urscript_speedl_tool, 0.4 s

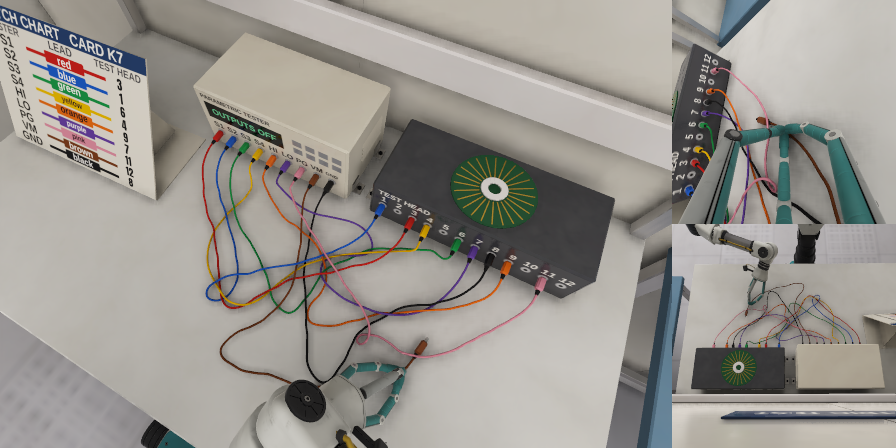R 106 709 62, 65 68 34, -60 73 -31, 0, tips 0 -4 201, 6 3 201, -5 3 201. Base. Camera 724, 0 89 45, 100 0 0

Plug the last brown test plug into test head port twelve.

speedl(in_tool([0.003, -0.045, -0.024, -0.06, -0.11, -0.15]), a=5)
rq_move(225)
set_thumb([0.000, -0.039, 0.003])
set_index([0.034, 0.021, 0.003])
set_middle([-0.038, 0.021, 0.005])
set_base([0.000, 0.000, 0.000])
